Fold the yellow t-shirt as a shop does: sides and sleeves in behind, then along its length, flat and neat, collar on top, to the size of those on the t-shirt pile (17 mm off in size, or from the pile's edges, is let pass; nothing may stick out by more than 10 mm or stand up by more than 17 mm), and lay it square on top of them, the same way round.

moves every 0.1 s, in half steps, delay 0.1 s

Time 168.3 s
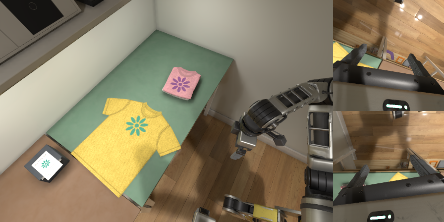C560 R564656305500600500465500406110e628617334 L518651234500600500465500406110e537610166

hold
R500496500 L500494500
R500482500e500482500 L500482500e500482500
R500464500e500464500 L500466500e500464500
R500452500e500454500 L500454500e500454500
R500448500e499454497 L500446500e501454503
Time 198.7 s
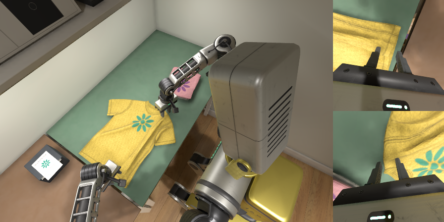C560 R497704364494600495425492434036e560624397 L441704282507599510446512417042e452631209

R500508500 L500510500
R500510500 L500508500
R500510500 L500508500
hold
hold
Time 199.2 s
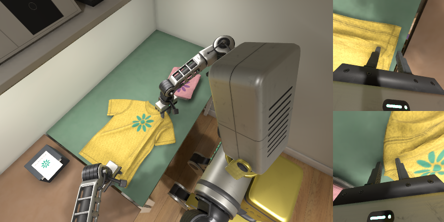C560 R497706364494600495425492434036e560624397 L441706282506599510446512417042e452631209

hold
R498504499497500501497 L502504501501502498494
R498504499497500501493 L503504503503502499490
R495504496 L502502505503500497500
R495502496498500504494 L504502506503500497493
R494502495 L504502506503500497500
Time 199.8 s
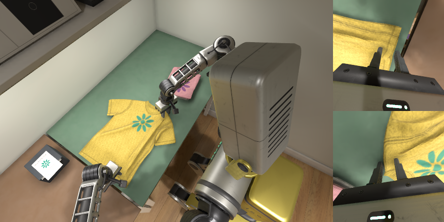C560 R496706364493600494425491434024e560625398 L442706283507599511445514417026e452632209

R495502496497500503497 L504502506505500498497
R494502495497500503500 L502502505506500496500
R495502496496500505495 L502502505506500496495
R495502496496500505500 L504502506507500494500
R495502496496500505496 L504502506507500494495
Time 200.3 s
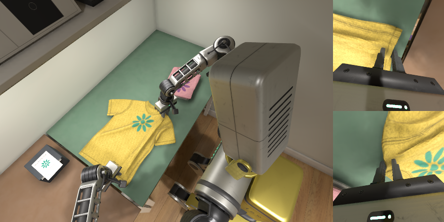C560 R496706363491599492426488434018e561625398 L442706284509598515446517418020e452632208

R494504495496500505500 L504502506509500495500
R495502496495500506496 L502502505509500495496
R494502495494500508500 L502504505509500495500
R495502496492500507497 L502504505507500494497
R495504496491500509500
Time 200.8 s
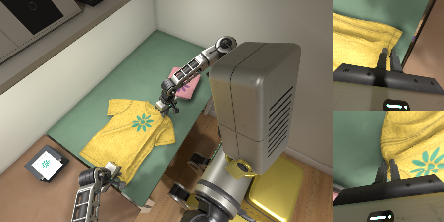C560 R495706362486598488426481435007e564627399 L443706285514597522447526420008e453634206

R495502498491500509497 L502504505503500499497
R495504498492500507500 L503504508
R495504498495500506504e508498502 L502504505500500500504
Re502498501 Le499496506
L501504503500500500497
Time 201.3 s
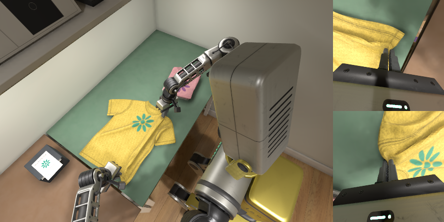C560 R494706362479596482428473436005e567628400 L444706286515596523447527420005e453634206

R498504499500500500497
hold
hold
hold
hold
R497496501497498501500 L498496504
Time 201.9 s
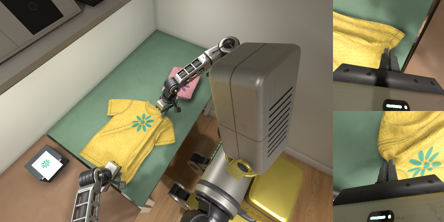C560 R494706362479596482428473436003e567628400 L444706286515596523447527420003e453633206

R496486505497496501500 L496486505501500498500
R494476508497496501500 L493476506
R494470508497494501500 L493470506503500499500
R493466510497494501500 L492466507503500499500
R493464510498494499500 L492464507
